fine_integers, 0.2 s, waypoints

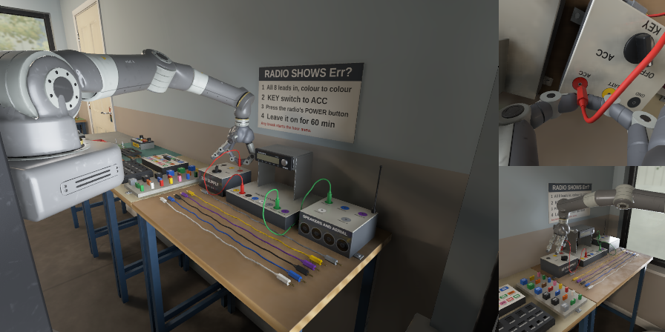R 817 -84 980, 7 6 -100, 12 99 7, 6, tips 0 -16 157, 30 125 157, 0 13 160, -30 126 155. Base. Camera -263 -507 1323, 90 32 -29, 34 -94 1
81732,-8443,98040,1821,30691,1004,552,0,-1557,15744,3034,12521,15655,0,1325,16020,-3034,12633,15548,0,0,0

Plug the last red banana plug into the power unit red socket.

81691,-8522,97523,1829,30696,1072,0,0,278,14517,3034,12656,15593,0,-1714,13783,-3034,12630,15565,15,0,-2
